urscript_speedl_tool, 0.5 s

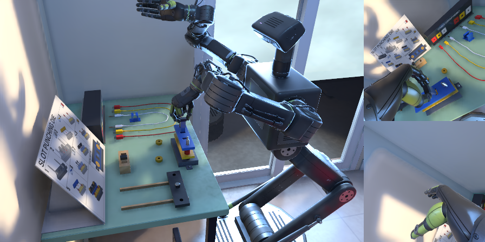R -115 251 1210, -72 -17 -67, -68 -2 73, 96, tips 15 -12 123, 21 106 124, 4 106 125, -13 107 122, -28 104 102. L 2 656 1091, 3 100 -1, 98 -2 20, 21, tips 15 -25 124, 23 -62 126, 7 -61 126, -10 -43 56, -22 -42 51. Camera 815, 0 52 85, 100 0 0

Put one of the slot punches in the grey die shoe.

speedl(in_tool([0.000, 0.000, 0.000, 0.00, 0.00, 0.00]), a=5) # right
rq_move(0) # right
set_thumb([0.000, 0.000, 0.000]) # right
set_index([0.000, 0.000, 0.000]) # right
set_middle([0.000, 0.000, 0.000]) # right
set_ring([0.000, 0.000, 0.000]) # right
set_little([0.000, 0.000, 0.000]) # right
speedl(in_tool([0.001, -0.002, 0.041, 0.00, 0.00, 0.00]), a=5) # left
rq_move(239) # left
set_thumb([0.000, 0.000, 0.000]) # left
set_index([0.000, 0.000, 0.000]) # left
set_middle([0.000, 0.000, 0.000]) # left
set_ring([0.000, 0.000, 0.000]) # left
set_little([0.000, 0.000, 0.000]) # left
